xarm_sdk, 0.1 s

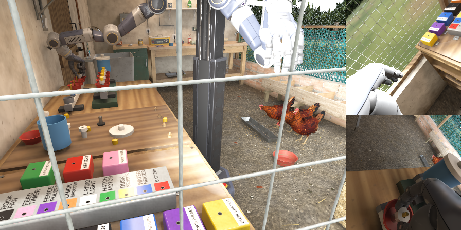R 432 -569 949, 0 0 -100, -98 -20 0, 17, tips 7 31 123, 26 59 124, 12 68 126, -10 43 56, -22 41 51. L 322 550 1110, 0 0 -100, -77 -64 0, 96, tips 15 12 123, 21 -106 124, 4 -106 125, -13 -107 122, -28 -104 102. Base. Camera 953 811 1221, -64 -67 -38, -72 69 -2
right.set_servo_cartesian([431.8, -569.3, 949.3, 179.9, 0.1, -78.3])
right.set_gripper_position(154)
right.move_thumb(7.2, 30.8, 123.2)
right.move_index(25.6, 58.9, 124.2)
right.move_middle(11.8, 67.5, 125.8)
right.move_ring(-10.4, 43.3, 55.8)
right.move_little(-21.7, 41.4, 51.1)
left.set_servo_cartesian([322.4, 550.1, 1110.5, 179.9, 0.2, -50.1])
left.set_gripper_position(850)
left.move_thumb(15.0, 12.0, 123.1)
left.move_index(21.1, -105.7, 124.2)
left.move_middle(4.0, -106.2, 125.3)
left.move_ring(-12.5, -106.9, 121.5)
left.move_little(-28.1, -104.4, 102.2)
base.move(0.0, 0.0, 0.0)

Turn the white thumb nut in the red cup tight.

right.set_servo_cartesian([432.0, -568.1, 949.4, 179.9, 0.2, -74.8])
right.set_gripper_position(30)
right.move_thumb(13.2, 44.8, 120.2)
right.move_index(23.6, 52.9, 122.2)
right.move_middle(7.8, 58.5, 122.8)
right.move_ring(-10.2, 43.2, 55.8)
right.move_little(-21.3, 41.4, 51.1)
left.set_servo_cartesian([322.1, 550.6, 1110.3, 179.9, 0.1, -50.1])
base.move(0.0, 0.1, 0.0)
